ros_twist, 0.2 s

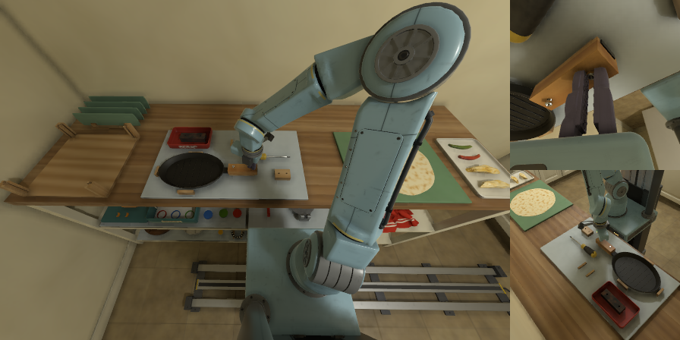R 375 198 71, 0 1 -100, -47 -88 -1, 7. Camera 10 185 590, 56 0 -83, 1 -100 0

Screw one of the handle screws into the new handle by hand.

twist: {linear: {x: -0.008, y: 0.008, z: 0.000}, angular: {x: 0.00, y: 0.01, z: -2.16}}
gripper: {position: 0.000}
